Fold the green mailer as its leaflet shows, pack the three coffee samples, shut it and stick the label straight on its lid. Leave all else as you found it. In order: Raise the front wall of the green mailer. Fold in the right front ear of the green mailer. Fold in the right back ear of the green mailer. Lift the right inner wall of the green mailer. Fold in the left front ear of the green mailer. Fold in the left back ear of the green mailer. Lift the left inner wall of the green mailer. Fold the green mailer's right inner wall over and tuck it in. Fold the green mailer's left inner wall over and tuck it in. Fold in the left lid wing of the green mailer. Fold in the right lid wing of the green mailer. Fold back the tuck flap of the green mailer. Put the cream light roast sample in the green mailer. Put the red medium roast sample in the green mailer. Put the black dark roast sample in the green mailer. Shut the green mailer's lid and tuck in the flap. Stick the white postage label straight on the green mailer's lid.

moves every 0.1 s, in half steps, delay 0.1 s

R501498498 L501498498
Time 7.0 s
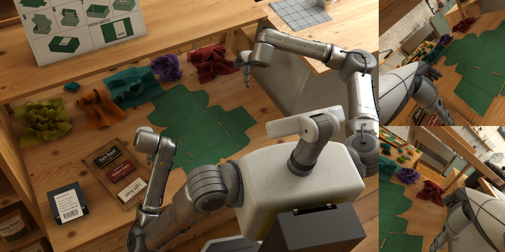C554 R566806536500600500482500598104t509490633i525612635m507613635r489613631e657752495 L473833459500600500518500402104t509510633i525388635m507387635r489387631e474836365

R501492498 L501492498
R501478498e498482501 L501478498e499482504
R501462498e498466501 L502462499e499464504
R503450497e498456501 L502450499e497454505
R503448497e498456501 L503448497e496456507
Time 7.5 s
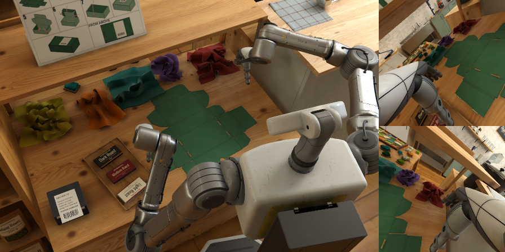C554 R566800536500600500482500598104t509490633i525612635m507613635r489613631e657748495 L473827459500600500518500402104t509510633i525388635m507387635r489387631e474832366

R502452499e498458501 L501452498e498458507
R502466499e498466501 L502466499e504460499
Re498482501 L502484499e505474496
R501496498
hold
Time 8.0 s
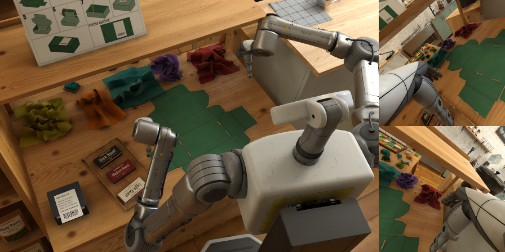C554 R566792536500600500482500598104t509490633i525612635m507613635r489613631e657738495 L473819459500600500518500402104t509510633i525388635m507387635r489387631e474822365

hold
hold
B499500501
B491497507
B477493517
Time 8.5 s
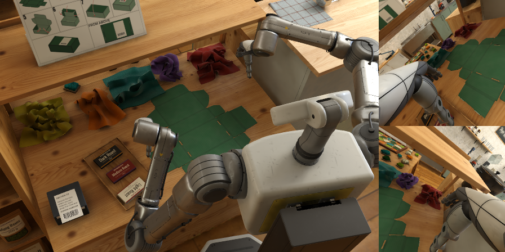C554 R565793535500600499481501598104t509490633i525612635m507613635r489613631e657738495 L473820458500600500519500402104t509510633i525388635m507387635r489387631e475822363

B463488527
B456486531
B458486530
B469490522
B485495511
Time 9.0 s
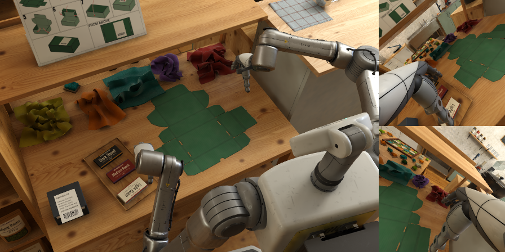C554 R560791512500600501471499596104t509490633i525612635m507613635r489613631e655738483 L476818426500600501529501404104t509510633i525388635m507387635r489387631e486822335

hold
hold
hold
hold
hold
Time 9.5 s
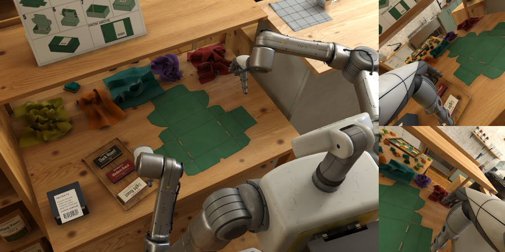C554 R559792514500600500471501596104t509490633i525612635m507613635r489613631e654738483 L475819427500600500529500404104t509510633i525388635m507387635r489387631e487822334

hold
hold
hold
hold
hold
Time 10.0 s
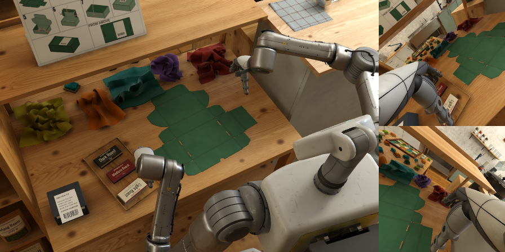C554 R559792513500600500471500596104t509490633i525612635m507613635r489613631e654738483 L475819427500600500529500404104t509510633i525388635m507387635r489387631e487822334

R503496495
R497500490495500505500
R486508479487502514500e502510499
R473512464478504525500e506518498
R461512449468508536500e510526497
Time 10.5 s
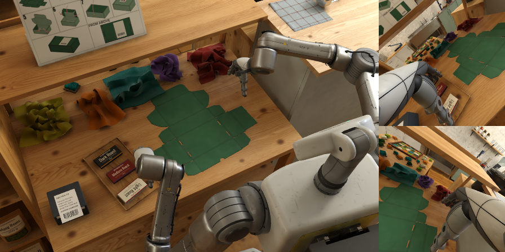C554 R555794509491599491472506596104t509490633i525612635m507613635r489613631e655740483 L475819427500600500529500404104t509510633i525388635m507387635r489387631e487822334

R451506435457512547500e517538495
R444492424446518559500e521546492
R438474420433526566500e524556489
R437452424420534572500e527560486
R444426439407540577500e533564483
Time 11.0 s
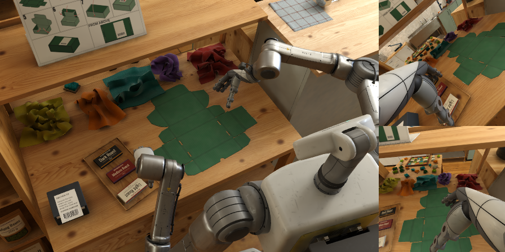C554 R540790490446572457478537590104t509490633i525612635m507613635r489613631e659748482 L475819427500600500529500404104t509510633i525388635m507387635r489387631e487822334

R457400466394548581500e540566479
R478384504380556583500e538574473
R506378552370562584500e543578467
R540392599361566584500e541580462
R569414628355566584500e541576460
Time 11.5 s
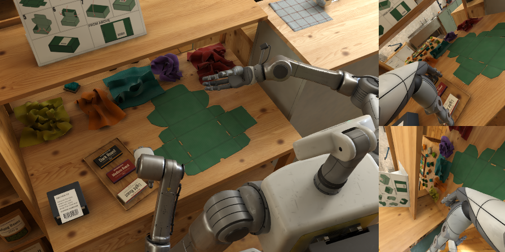C554 R533756496409460486458587525104t509490633i525612635m506613635r489613631e671767474 L475819427500600500529500404104t509510633i525388635m507387635r489387631e487822334

R574436619351558583500
R562456589352546580500
R549482565352536580500
R546514556353530576500
R544544546356528573500e490536486
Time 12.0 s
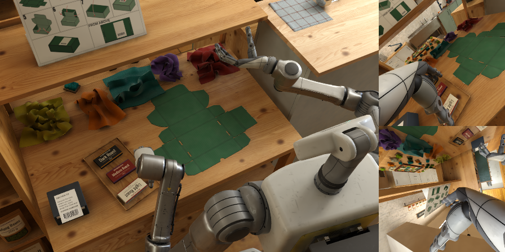C554 R549746522454457578412532466104t509490633i525612635m506613635r489613631e675776470 L475819427500600500529500404104t509510633i525388635m507387635r489387631e487822334

R542566532361528567500e492528488
R535582513370528561500e493524489
R528588494380528554500e495522489
R523590479389530547500e495520491
R520584466400530538500e495516491
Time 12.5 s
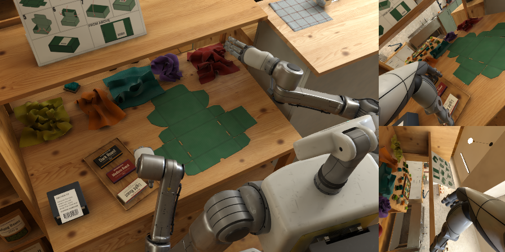C554 R559772527477555580415449511104t509490633i525612635m506613635r489613631e674784466 L475819427500600500529500404104t509510633i525388635m507387635r489387631e487822334

R515576458413530530500e494514493
R513566457425528523500e495510495
R512556459436524518500e495508497
R509540464451520511500e498506499
R507530471465514508500e498504499
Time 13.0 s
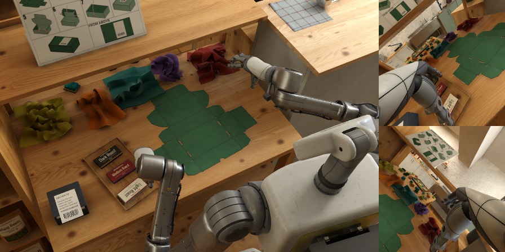C554 R562791515475590537434457561104t509490633i525612635m506613635r489613631e673787464 L475819427500600500529500404104t509510633i525388635m507387635r489387631e487822334

R504518478476510504500e498502499
R505508488
hold
R501498498500500500500
hold
hold
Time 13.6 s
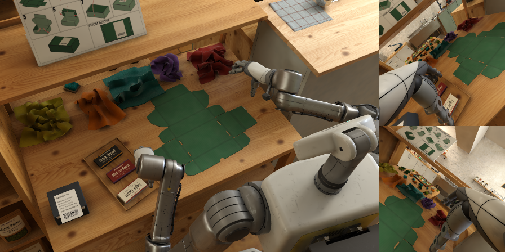C554 R563794512475593528438462569104t509490633i525612635m506613635r489613631e673787464 L475819427500600500529500404104t509510633i525388635m507387635r489387631e487822334

hold
hold
R503496497
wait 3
R487518514i500499500r500498500 L507504540506506500500i500501500r500502500
R473538530t500508502i500496501m500497500r500495500 L512510580511512501500t500492502i500504501m500502500r500505500
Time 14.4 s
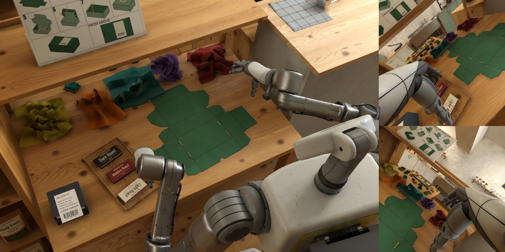C554 R562795513475593528438462569104t509490633i525612635m506613635r489613631e672788464 L476819430500600502527501404104t509510633i525388635m507387635r489387631e487822336

R466548541t500501500i500499500m500499500r500499500 L513514600513516503500t500499500i500501500m500501500r500501500
R466546543500500500500t501503500i500497500m500496500r500497500 L514514602515516502500t501496500i500503500m500505500r500503500
R467542538t500503500i500496500m500495500r500496500 L515512598517516502500t500497499i500505500m500505500r500504500
R466542536t501505500i500495500 L516510597517516502500t501496500m500505500
R467542538t501505500i500495500m500495500r500495500 L516512597517514502500t501496500i500505500m500505500r500505500
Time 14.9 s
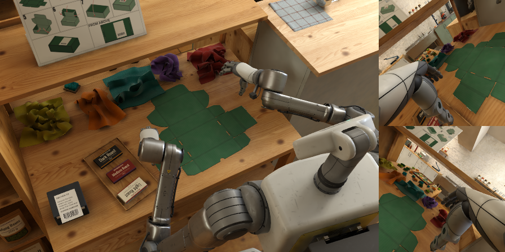C554 R553806523475593527438463569095t510495634i525606635m506608635r489607631e664791464 L478823454500599512515512402094t510504634i525394635m506392635r489393631e487823348

R466544541t500504500i500498500m500499500r500495500 L515514600516514500500t500491501i500504501m500503500r500506500
R466544541t500518501i500490501m500494500r500495500 L515514600515516502500t501478501i500511501m500507500
R465544539t500502500i500498500m500497500r500498500 L513512598515516502500t500498500i500502500m500502500r500502500e510496566
R467544538t500502500i500496500m500495500r500496500 L515512600517516502500t500501499i500501499m500505500r500503500
R467544538t500498499i500498499m500495500r500495500 L515512600517514502500t499506499i500500499m500505500r500505500
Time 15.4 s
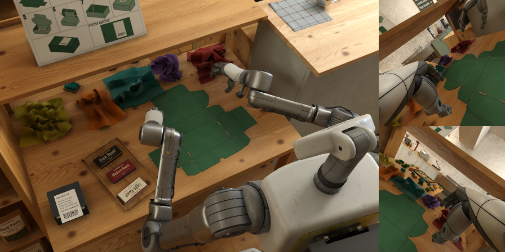C554 R544819534475593527438463569077t511507635i525599636m506602635r489601631e652794464 L482827481502597524501524403074t512491635i525402636m506399635r489399631e488822365

R467544538m500495500r500495500 L515512598517514502500t500500499r500505500
R467546538i500496500m500495500r500496500e442496501 L514514596517514502500t500495500m500501500r500505500
R468552534t500504500i500497500m500498500r500497500 L511528586515512500500t501481499i500510500m500505499
R473562528t501517499i500490500m500495499 L509544570511510501500t500499500i500503500m500503500
R478574517t500501500i500499500m500499500 L507564548t500491500i500507500m500505500
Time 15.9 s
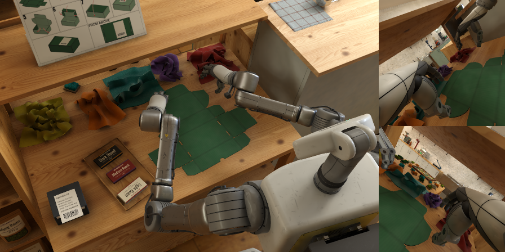C554 R534835544475593527438463569067t512511634i525592635m506595635r489595631e635794463 L485835508505593536488536407059t513483634i525409635m506406635r489406631e490818383

R482574509m500499500 L504572528504502501500t499509500i500497500m500500501
R490552503 L503552512
R498524501 L501524504
hold
hold
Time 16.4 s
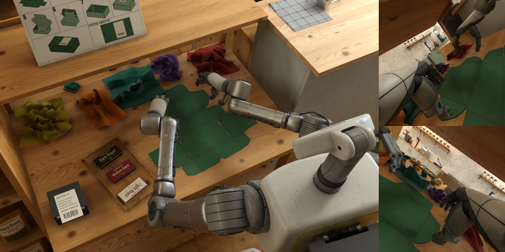C554 R531846546475593528438463569069t512508634i525593635m506594635r489594631e627797459 L485846512505593537487538408069t512491634i525406635m506407636r489406631e492819385

hold
R501498498 L502498499
R501502498 L502502499
R503516497 L503514497
R505530495 L505530495
R505536495 L505538495
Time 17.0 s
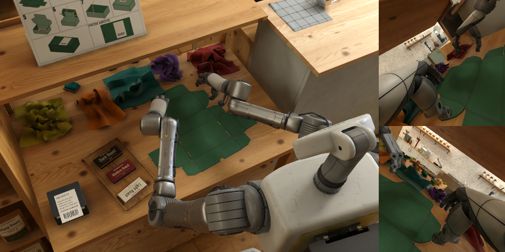C554 R531849546475593528438463569069t512508634i525593635m506594635r489594631e626799458 L485848512505593537487538408069t512492634i525406635m506406636r489406631e493819384

R503532495 L503534497
R501520498 L503522497
R504508499
hold
R502506499 L502506499
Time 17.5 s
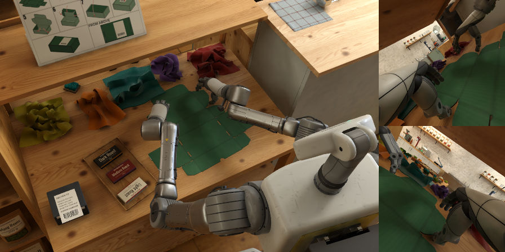C554 R532854545475593528438463569068t512510634i525593635m506594635r489594631e623799456 L486854511505593537487538408068t512490634i525406635m506406636r489406631e494820384

hold
Rt500497500 L502506499t499503501
hold
R498504494t499496500 L508504500
R495502489 L515504500t499504500
R494500485t499495500 L519502501
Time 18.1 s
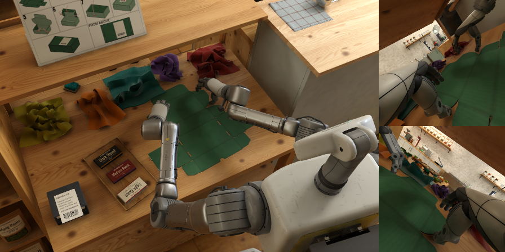C554 R531854545476593527437463569067t512510634i525593635m506594635r489594631e623799456 L486854512505593537487537408068t512491635i525406635m506406636r489406631e494820384

R498498484 L521500500
R514498482t499495500 L526500497
R533500478 L532502495t500503499
R546500479 L536502494
R548500478t499496500e555514497 L538502496
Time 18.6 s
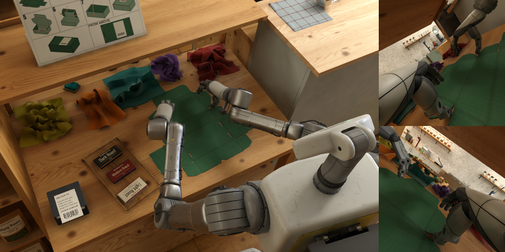C554 R534854541475593528438463569069t512509634i525593635m506594635r489594631e628803454 L492854512505593537487537408070t512492634i525406635m506406636r489406631e497821384

R546502479 L538500496
R546502479 L538500496t500501500
R546502479 L536500494
R546500479 L536500494
R546502477 L536500494
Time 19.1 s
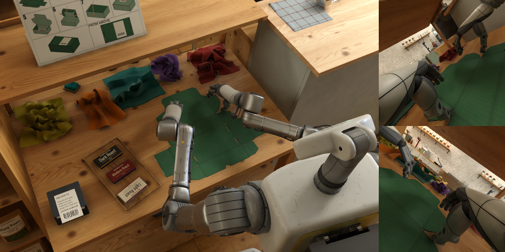C554 R546854536475593528438462569069t512508634i525593635m506594635r489594631e643807452 L501854511505593537487537408071t511493633i525406635m506406636r489406631e504824383

R546502477 L536500494t500500501e506504498
R546502477 L538500494e501502498
R544502478t499496499 L536502494t500499501e499502498
R544502478 L538502496e501502498
R546502477 L538502494e506502498
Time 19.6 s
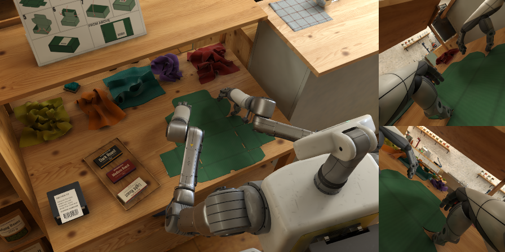C554 R557854530475593528438462569069t512508634i525593635m506594635r489594631e656810449 L510853510505593537487537408069t512492634i525406635m506406636r489406631e506826382

R546500477 L538502494t500501499e506502498
R545500475 L538502494e502502499
R541502476 L535502492e504502499
R538502479t500498500 L531500493e504500499
R525500485 L524500496t500502500e496498501
